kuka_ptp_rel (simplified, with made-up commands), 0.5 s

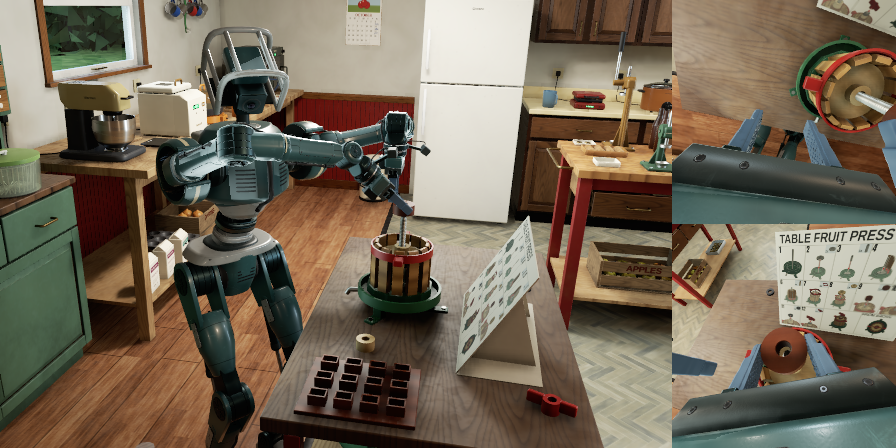R joints 114 2 -104 89 -94 37 -140, 482 197 299, 40 63 -67, 85 -53 0, 57. L joints 114 69 -93 120 -72 102 -90, 360 290 282, 0 0 -100, 60 -80 0, 58. Torso joints 411. Base. Camera 1507 -981 799, -70 63 -34, 67 74 2

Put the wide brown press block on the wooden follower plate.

R: PTP_REL {A1 -2.57, A2 -0.73, A3 -2.71, A4 0.60, A5 -5.56, A6 -2.56, A7 4.07}
R: GRIP(46.8)
